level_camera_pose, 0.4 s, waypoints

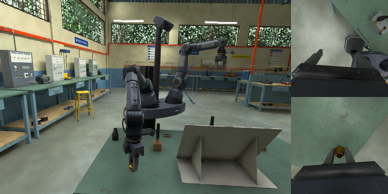R -42 444 635, 0 100 1, 50 1 -87, 33. L 643 14 1372, 0 100 0, -80 0 -59, 110. Base. Camera 515, 1 19 98, 100 -3 0
R489611409500600501550501413033 L661504593500600500420500441110 B500500500

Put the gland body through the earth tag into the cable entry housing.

R507605425500600500579500438000
